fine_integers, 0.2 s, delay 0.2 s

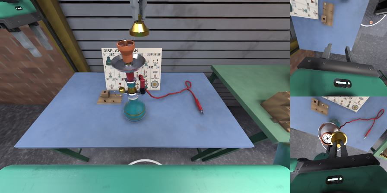R 507 21 490, 0 0 -100, 50 -87 0, 13. L 479 360 400, 0 -1 -100, -100 1 0, 46. Base. Head 0 48. Camera 133 3 542, 67 0 -75, 0 -100 0
50716,2113,49038,-30323,-8056,-1,1268,47920,36031,39959,22071,-22237,156,4626,0,0,0,-4,8378

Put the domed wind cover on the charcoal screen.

50559,2435,49019,-30293,-8044,1,0,47951,35961,39967,22075,-22242,130,4626,0,-3,-2,4,8380
